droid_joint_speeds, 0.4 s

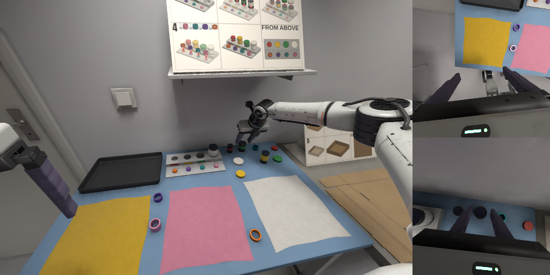R joints 102 54 -119 66 -91 49 32, 660 -490 63, 48 -13 -87, -26 -96 0, 55. L joints 123 45 -98 107 -63 98 -117, 398 189 240, 0 0 -100, 0 -100 0, 128. Torso joints 299. Base. Head -25 32. Camera 151 -38 490, 77 -36 -53, -42 -91 0

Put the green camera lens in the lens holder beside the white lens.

[-0.11, -0.02, -0.01, -0.03, -0.02, -0.10, 0.03, 0.57, 0.00, 0.00, 0.00, 0.00, 0.00, 0.00, 0.00, 0.00, 0.000, 0.000, 0.000, 0.000, 0.00, 0.00]
